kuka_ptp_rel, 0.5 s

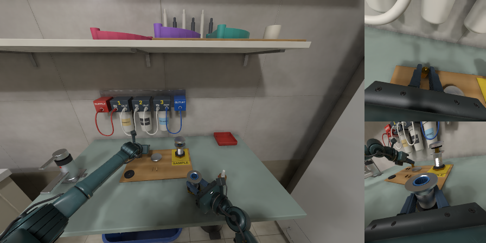R joints -12 -2 -3 115 -130 37 -51, 476 -99 41, 84 51 -18, 52 -86 -1, 40. L joints 53 18 -50 61 -161 45 34, 731 157 44, 80 -7 -59, -11 -99 -3, 18. Torso joints 403. Base. Camera 120 -10 521, 89 -10 -45, -11 -99 0

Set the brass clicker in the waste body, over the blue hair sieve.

R: GRIP(30.0)
L: PTP_REL {A1 -1.75, A2 3.16, A3 0.23, A4 10.23, A5 0.57, A6 6.03, A7 0.94}
L: GRIP(0.2)
